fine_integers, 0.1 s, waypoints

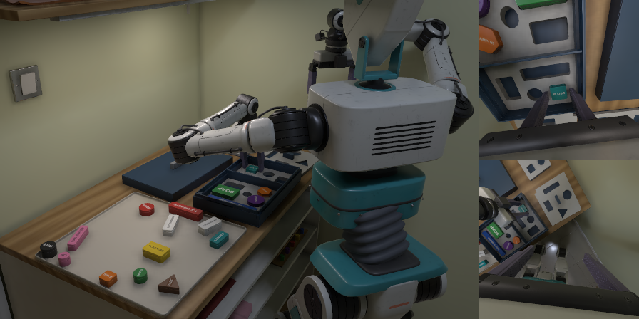R 367 -61 1094, 0 0 -100, 0 -100 0, 128. L 486 151 836, 18 -19 -97, 73 68 0, 53. Base. Camera -824 678 1523, 85 -31 -42, -33 -94 2
36740,-6078,109407,-31408,9,7,12800,48629,15080,83607,11597,26523,-1511,5326,0,0,0

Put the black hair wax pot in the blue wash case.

36760,-6155,109456,-31408,10,7,12800,48630,15082,83961,11662,26566,-1411,5326,-1,4,4
